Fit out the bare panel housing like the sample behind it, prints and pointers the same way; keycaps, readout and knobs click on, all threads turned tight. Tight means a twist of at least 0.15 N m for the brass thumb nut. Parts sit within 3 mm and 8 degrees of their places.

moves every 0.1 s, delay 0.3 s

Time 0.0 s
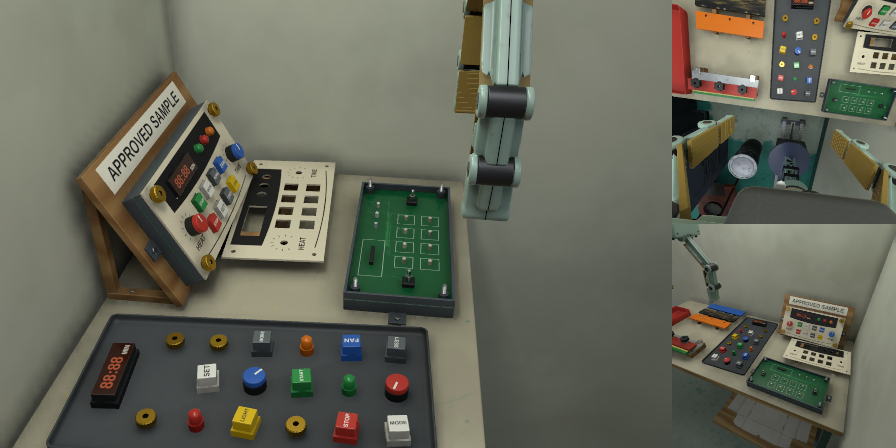C534 R532567370500600500513500599176e639434379

hold
B504500500
B516500500
B531500500
B544500500
B552500500
B553500500
B549500500
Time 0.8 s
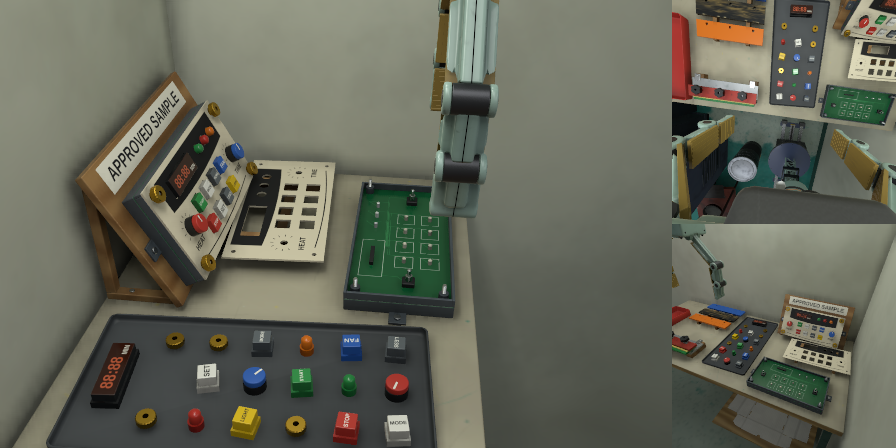C534 R523567371499600500513500599176e634434380

B539500500
B525500500
hold
hold
hold
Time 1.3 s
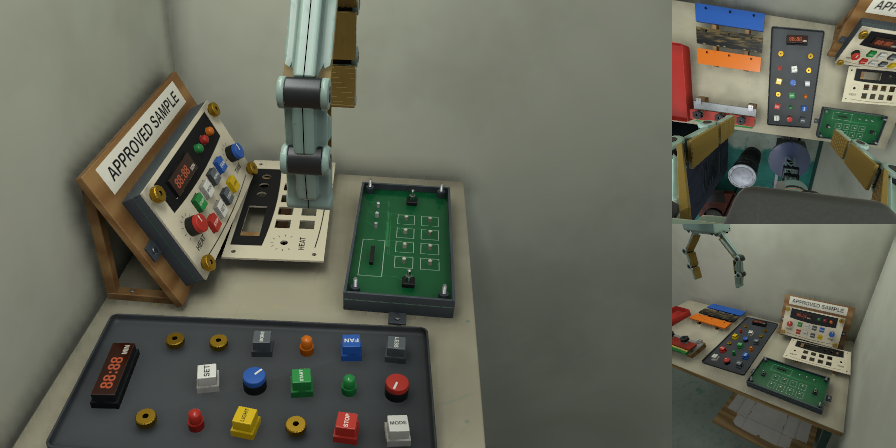C534 R498567374500600500513500599176e608434383

hold
hold
hold
R499509501500499500460
R498519503500499500460
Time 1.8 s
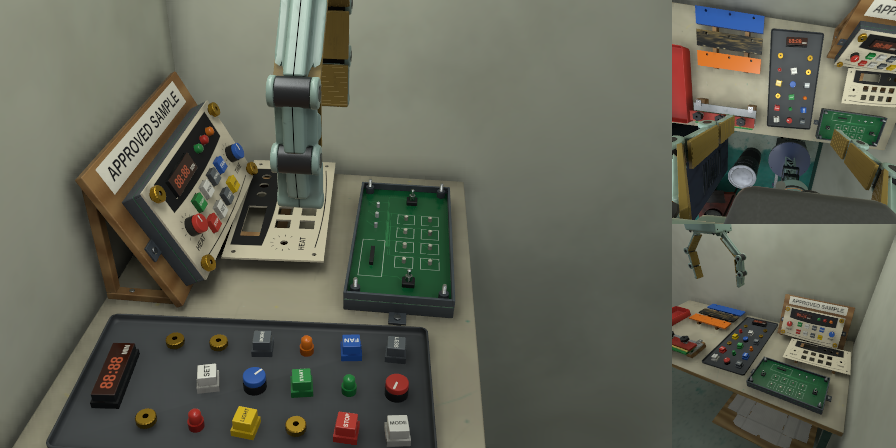C534 R498567374500600500513500599176e606434383

R496533505500498500460
R495542506500497500460
R494550507500496500460
R494555508500496501460
R494556509500495501460
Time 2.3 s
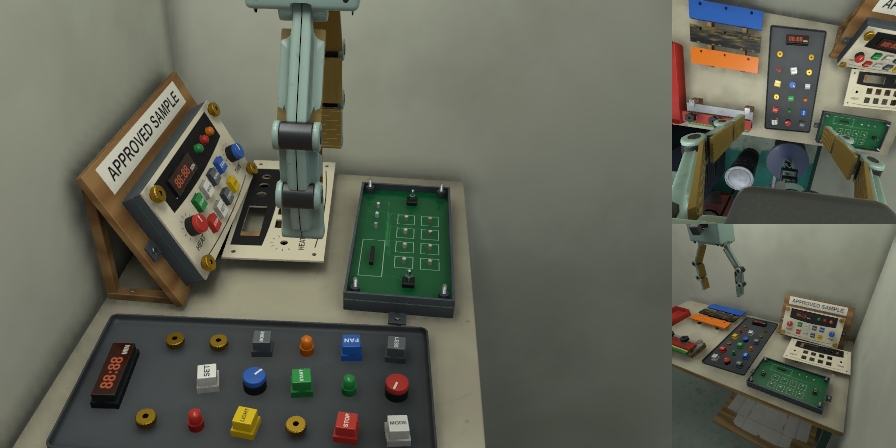C534 R497576376500600500511500599140e602436384

R495557509500495501460
R494557507500496501460
R495556506500496502460
R496552505500496502473
R498546505500496502500
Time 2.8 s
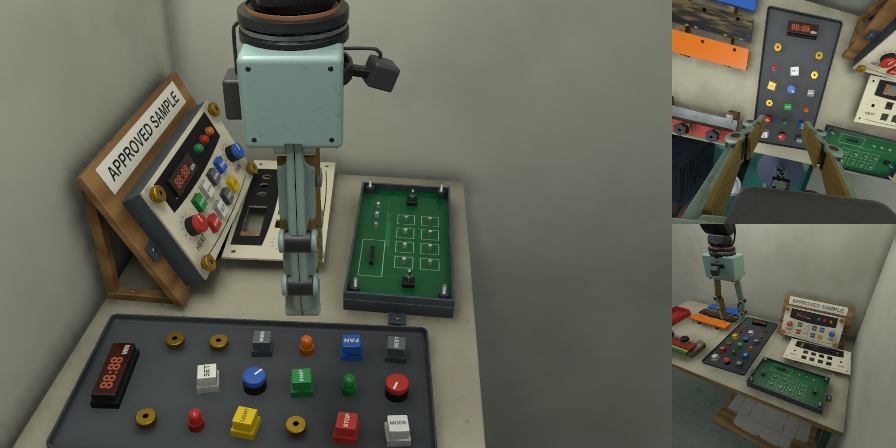C534 R494606380501600500502500600068e587447385

R498538503
R499529501501498501500
R499518501
R500512500
hold
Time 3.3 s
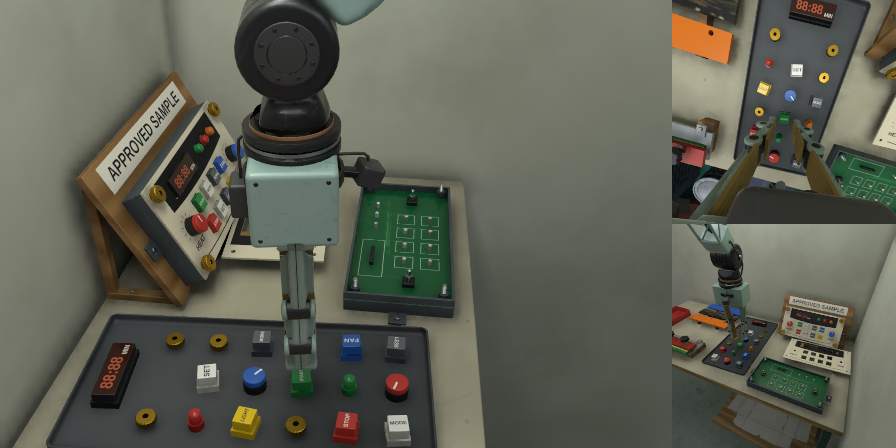C534 R492631382501600500496500600034e573459386

R500501500
hold
hold
R500506499500499500500
R499512499
